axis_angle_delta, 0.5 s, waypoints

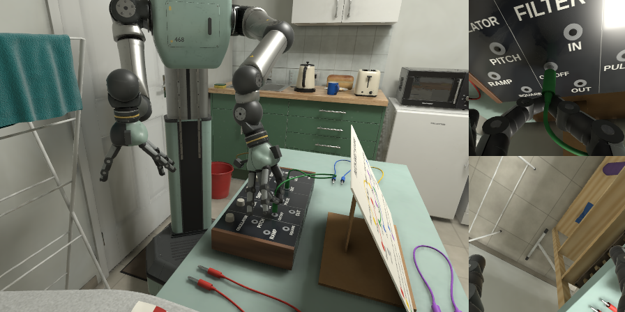R 569 -233 951, 0 -1 -100, 0 100 -1, 126, tips 0 -76 145, 23 103 129, 0 74 147, -23 103 129. L 735 117 912, 41 23 -88, -53 85 -3, 0, tips 0 8 144, 23 -87 141, 0 -3 145, -23 -81 144. Base. Camera 1321 -180 1281, -89 27 -36, 29 96 1

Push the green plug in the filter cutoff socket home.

right position: 0.1 0.0 0.0; thumb: 0.0 0.0 0.0; index: 0.0 -0.1 0.0; ring: 0.0 -0.1 0.0
left position: -0.5 -0.3 -2.1; rotation: -0.18 0.94 -0.29 1.0; thumb: 0.0 -2.7 -1.8; index: 0.0 0.0 0.0; middle: 0.0 3.9 -3.2; ring: 0.0 0.2 0.0
base: 0.0 0.0 0.0
